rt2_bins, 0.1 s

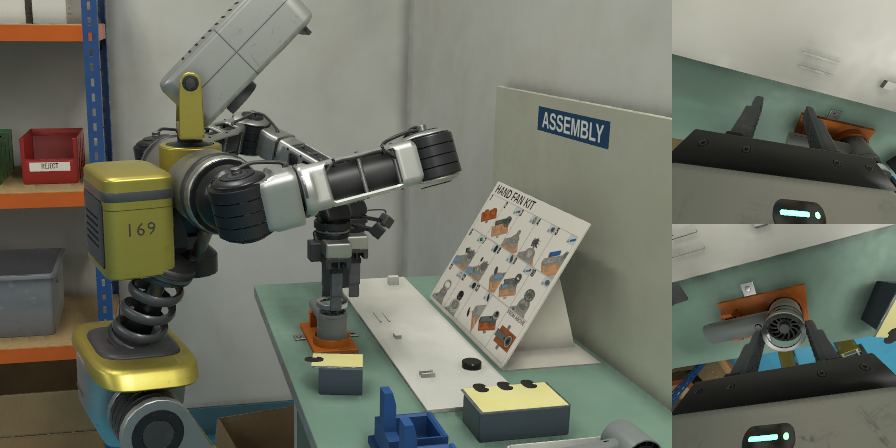R 309 8 96, 0 1 -100, -24 -97 -1, 58. L 420 147 67, 0 0 -100, -23 -97 0, 56. Base. Camera -391 -1391 604, 44 87 -23, 89 -45 1

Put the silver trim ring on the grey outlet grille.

0 128 127 127 126 123 128 139 128 128 128 128 128 128 124 128 128 128
